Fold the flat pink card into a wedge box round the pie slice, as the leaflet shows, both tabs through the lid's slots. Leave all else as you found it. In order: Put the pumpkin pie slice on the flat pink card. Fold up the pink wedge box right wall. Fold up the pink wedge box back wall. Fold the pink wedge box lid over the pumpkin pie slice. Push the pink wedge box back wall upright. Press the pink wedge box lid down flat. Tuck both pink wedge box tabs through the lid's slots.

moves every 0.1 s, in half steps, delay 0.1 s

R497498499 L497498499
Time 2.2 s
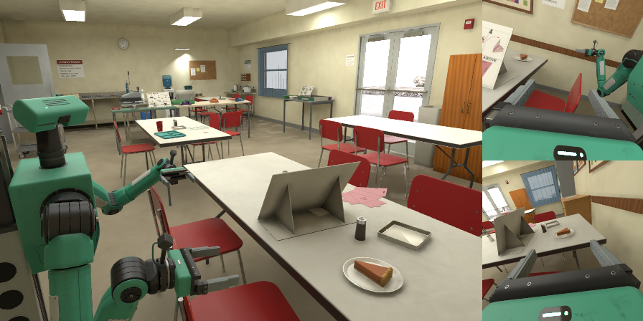C516 R489605408590513541541504409110e395680391 L432612564550508414414494450110e326657618

E509500
E532499
E564498
E597497
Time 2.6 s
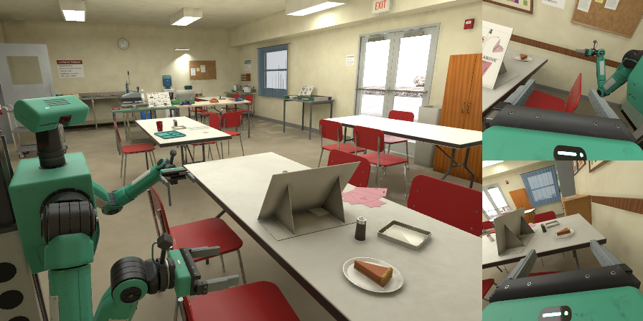C516 R489605408590513541541504409110e395680390 L432612564550508414414494450110e326657618

E623496
E637495
E639495
E627496
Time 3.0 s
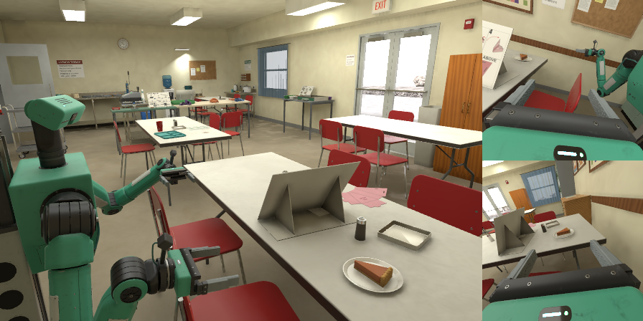C516 R489605408590513541541504409110e395680390 L432612564550508414414494450110e326657618

E602497
E568498
hold
hold
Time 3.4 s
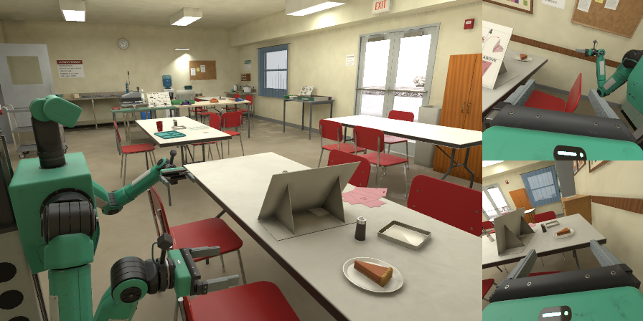C516 R489605408590513541541504409110e395680390 L432612564550508414414494450110e326657618

hold
hold
hold
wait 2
Re485492480
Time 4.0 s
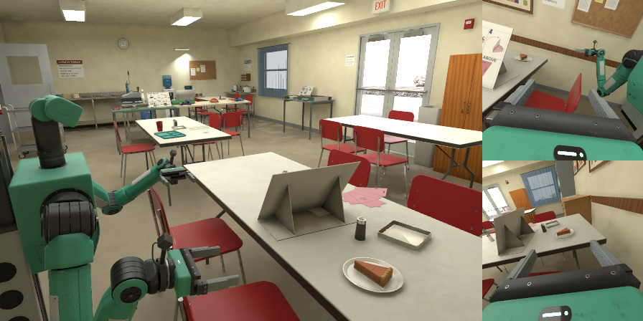C516 R489605408590513541541504409110e395680390 L432612564550508414414494450110e326657618

Re462478451
Re447466435
Re444460432
Re449454433
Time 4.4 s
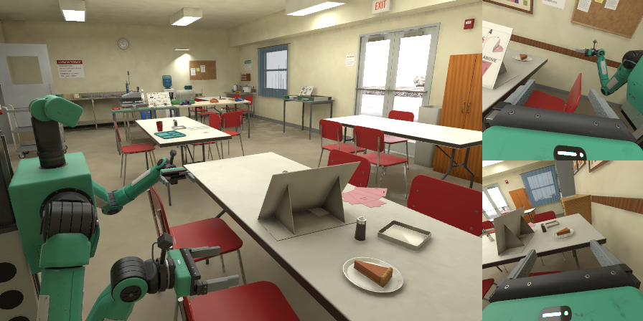C516 R489605408590513541541504409110e385673378 L432611564550508414414494450110e326657618

Re450450434
R498498499e452446438
Re455442441
Re458438443
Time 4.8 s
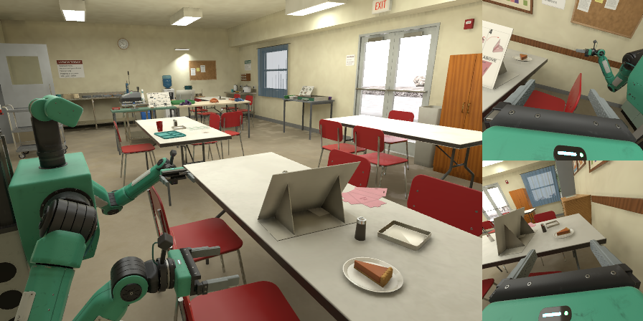C516 R489605408590513541541504409110e374661364 L432612564550508414414494450110e326657618

Re463436447
Re466432450
Re468430454
Re473430457
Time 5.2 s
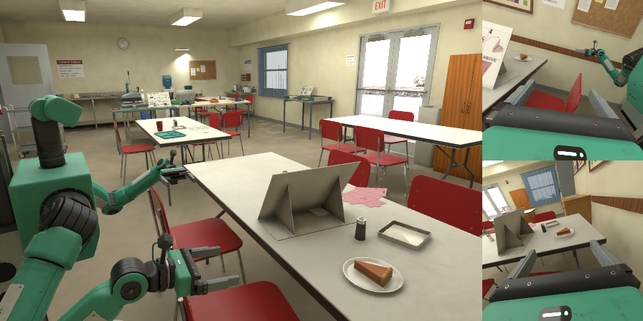C516 R489606408590513541541504409110e367646353 L432611564550508414414494450110e326657618

Re479430462
Re480426464
R497496497e481428469
Re484432475
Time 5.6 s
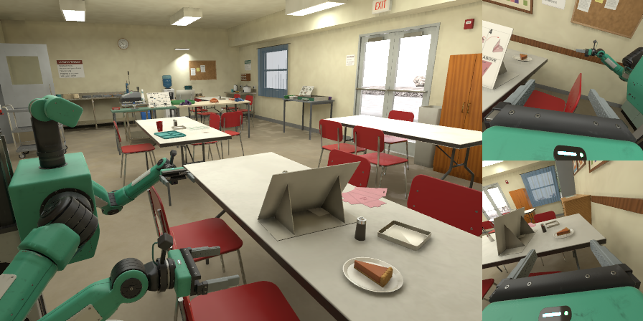C516 R489606408590513541541504409110e362630345 L432612564550508414414494450110e326657618

Re489438478
Re494458485
hold
hold
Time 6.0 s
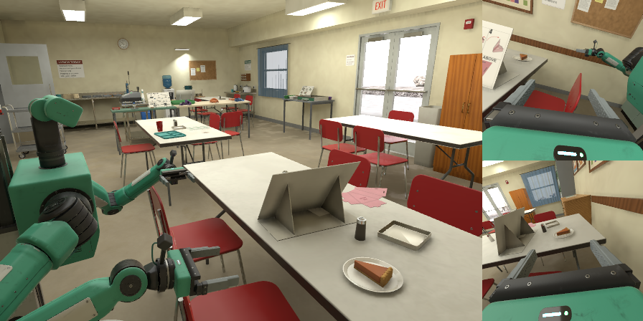C516 R489605408590513541541504409110e360621342 L432612564550508414414494450110e326657618

R497498500
R497494500e500494500 L497494500e500494500
R497480500e500480500 L499480502e500480500
R497462500e503466500 L499464502e501466498
R497452500e503458500 L497452500e503458500
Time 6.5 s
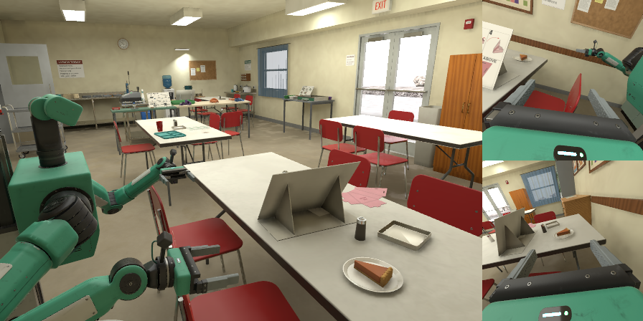C516 R489601408590513541541504409110e360617342 L432607564550508414414494450110e327653618

R497448500e504456498 L498448499e503454503
R498450499e504456498 L498450499e503454503
R498458499e501458498 L497458500e500458500
R497470500e497464503 L497470500e495466496
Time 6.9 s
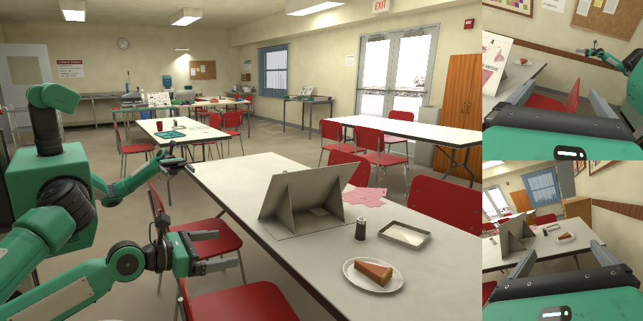C516 R489592408590513541541504409110e360607342 L432598564550508414414494450110e327643618

R497486500e497482503 Le495482496
Re500496500
hold
hold
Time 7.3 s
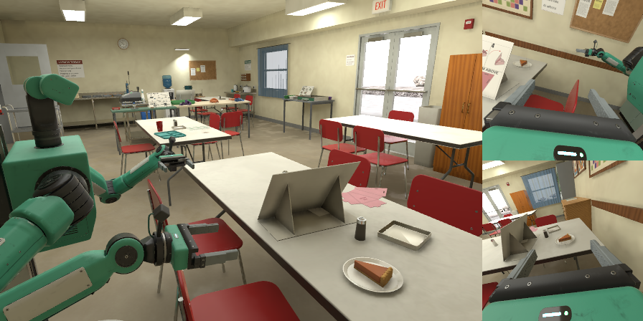C516 R489590408590513541541504409110e360605342 L432596564550508414414494450110e326641618

hold
B500500501
B501500508
B503499521
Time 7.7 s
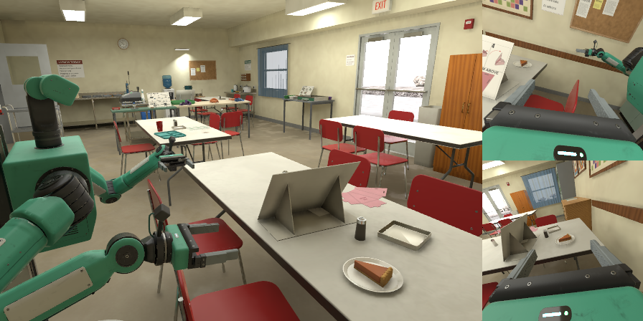C516 R490589409590513542542504409110e361605342 L431595565551508414414494449110e325641618

B505498534
B506497546
B507497556
B508497565
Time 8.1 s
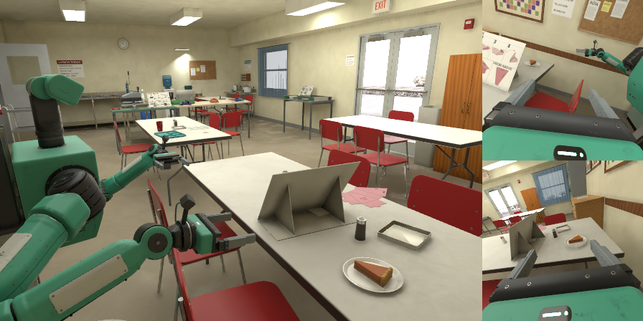C516 R501590431584513553553504416110e383605348 L422596577562508422422494438110e310641616

B509497570
B510497573
B510497574
B510497571
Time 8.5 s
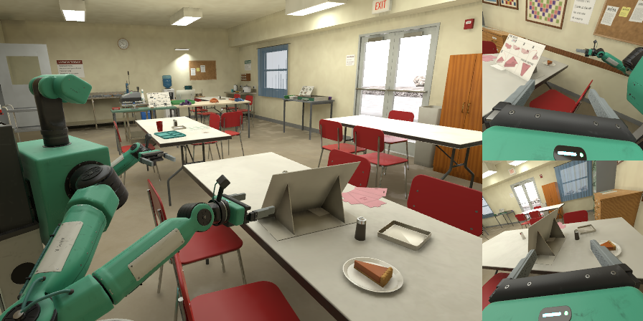C516 R512590470570513570570504429110e414605362 L403596595577508437437494422110e285641608

B509497565
B507497557
B506498547
B505498535
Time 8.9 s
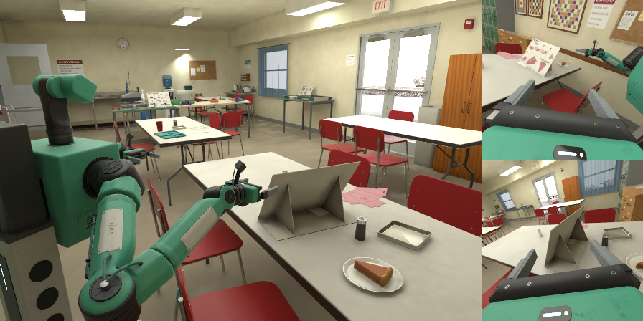C516 R514589504556513582582504444110e437605379 L384595607588508453453494412110e267641598

B503499522
B501500509
hold
hold
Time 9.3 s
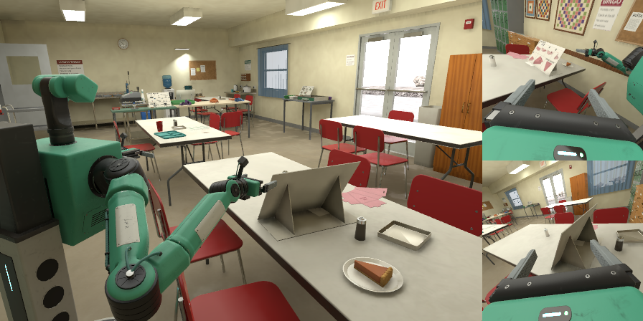C516 R514589509553513584584504446110e442605383 L381595608589508455455494411110e263641595

hold
hold
E492500
E470500
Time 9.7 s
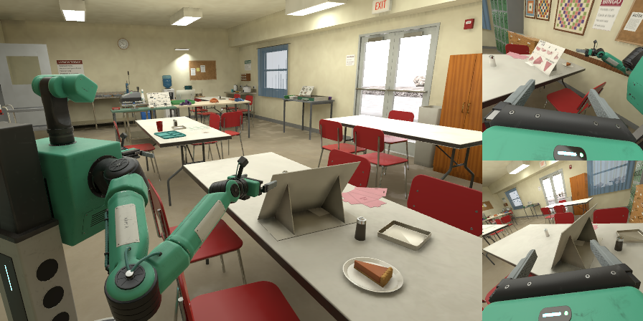C516 R514590509553513584584504446110e442605383 L381595608589508455455494411110e263641595

E439501
E407502
E379503
E360504
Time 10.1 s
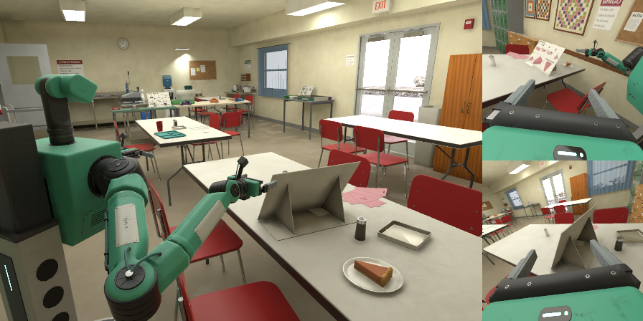C516 R514589508553513584584504446110e442605383 L381595608589508455455494411110e263641595

E352504
E355504
E370503
E395502
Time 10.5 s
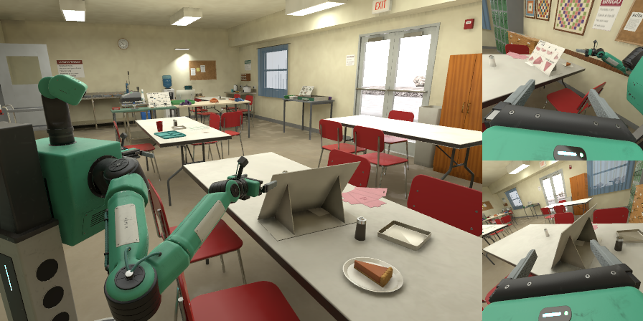C516 R514589508553513584584504446110e442605383 L381595608589508455455494411110e263641595

E428501
hold
hold
hold
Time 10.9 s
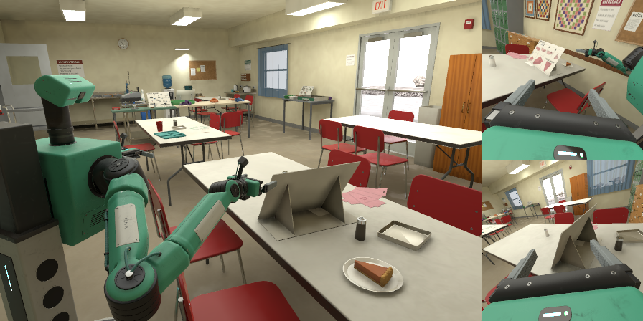C516 R514589508553513584584504446110e442605383 L381595608589508455455494411110e263641595

hold
hold
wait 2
R524508487500514506460e505556524
R549518475498528514460e513598544
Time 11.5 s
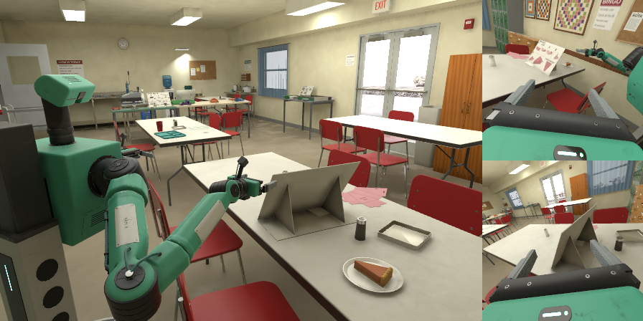C516 R516590507557514581582505442100e442609385 L381595608589508455455494411110e263641595

R559522472498532516466e521582547
R557522472498532516500e523548535
R555520472498532516500
R555520472496532516500
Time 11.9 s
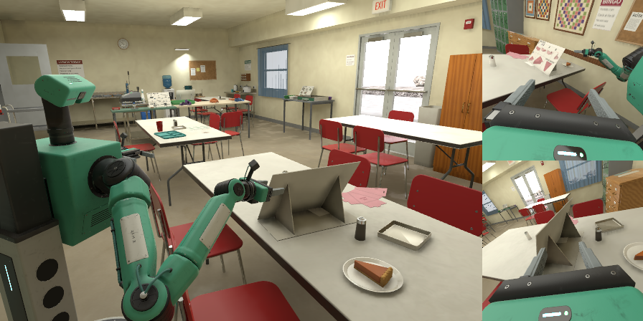C516 R529595502572523566564513425066e447622393 L381595608589508455455494411110e263641595

R555522472496532516500e537510525
R555522472498532516500e537502521
R555520470498532516500e541498523
R553522469496532516500e541496523
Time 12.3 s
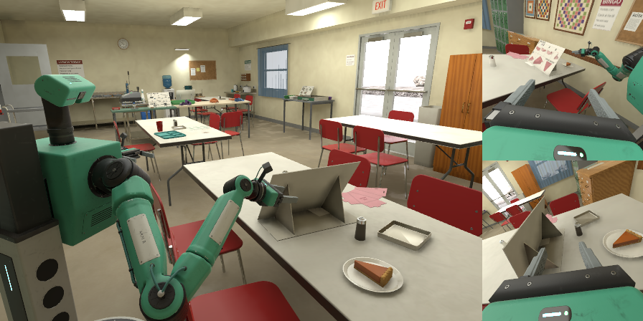C516 R544601495583536544540518410066e455624398 L381595608589508455455494411110e263641595

R553522471496532516500e545490523
R553522471498532516500e545486521
R551522469498532514500e543484521
R549524469498532516500e543480521
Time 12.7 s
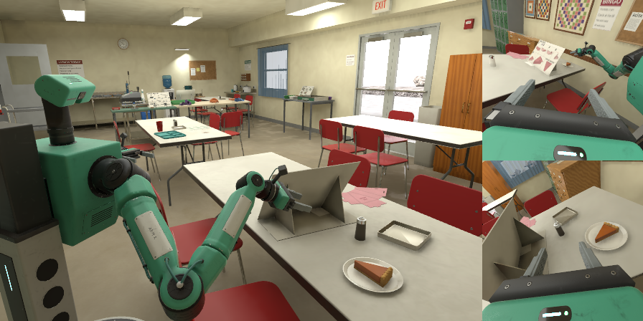C516 R554606489586545525518520404066e464621403 L381595608589508455455494411110e263641595

R549522471498532516500e545476523
R549524471496532516500e545472523
R549524471496532516500e545470523
R547524471498532516500
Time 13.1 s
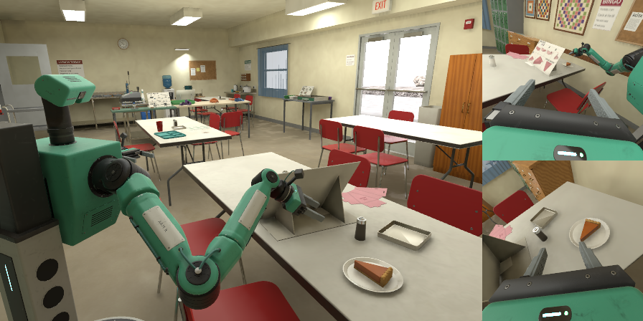C516 R566612483583556503492518402066e474616408 L381595608589508455455494411110e263641595

R545526471498532516500
R543526473496532514500
R543528473496532514500
R543528473498530516500
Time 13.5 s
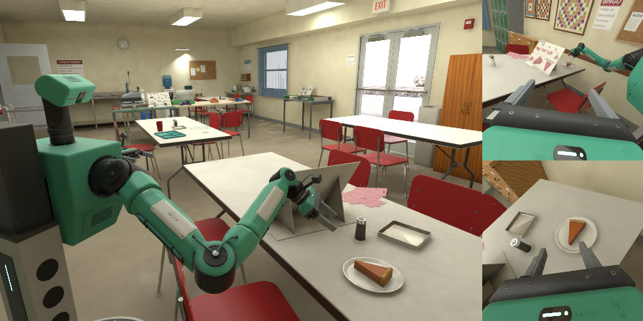C516 R576619477574565483466513407066e483609414 L381595608589508455455494411110e263641595

R543530473498530516500
R541530475498532516500e545442533
R539530475498532516500
R539526475498530516500
